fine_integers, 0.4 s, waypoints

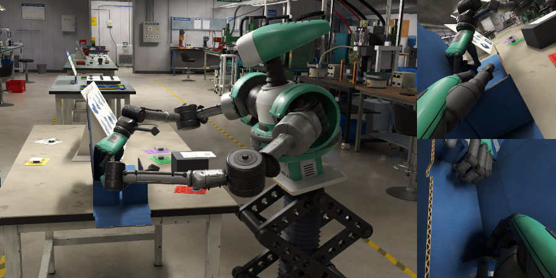R 612 -95 36, 21 -8 -97, 60 79 7, 14, tips 18 25 107, 18 63 108, 7 44 75, -10 42 61, -20 37 62. L 571 85 13, -19 -45 -87, -7 89 -45, 0, tips 64 -96 80, 23 -80 105, 5 -84 111, -13 -79 106, -32 -68 91. Base. Camera 705 1524 494, -25 -95 -20, -97 25 3
61198,-9505,3581,9426,27558,-30,1363,1799,2493,10717,1767,6309,10810,658,4402,7496,-1014,4187,6074,-1970,3744,6190,57052,8491,1312,347,-28605,6900,0,6391,-9572,7971,2334,-8049,10481,458,-8406,11137,-1349,-7854,10615,-3155,-6839,9098,0,0,0

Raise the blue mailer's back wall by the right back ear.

61389,-9599,5811,9157,27910,-684,3238,1481,1118,10971,1552,7721,10710,657,4403,7486,-1007,4015,7268,-2171,3951,6544,57016,8534,-646,369,-28370,7030,0,6512,-9478,8047,2323,-8072,10492,455,-8452,11150,-1349,-7840,10610,-3148,-6841,9120,5,17,5
